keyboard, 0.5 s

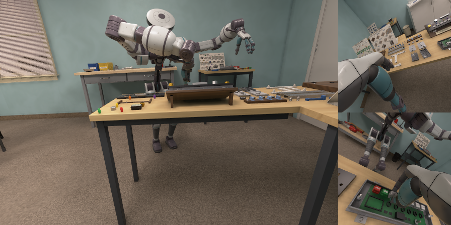R 107 158 1027, 1 100 5, 16 -5 99, 1, tips 22 43 153, 24 75 155, 9 56 79. L 599 -51 1321, 0 100 0, -30 0 95, 119, tips 22 14 152, 30 -130 154, 6 -130 154. Base. Camera 969, -2 31 95, 100 5 0

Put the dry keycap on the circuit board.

R> f5 s1 x1
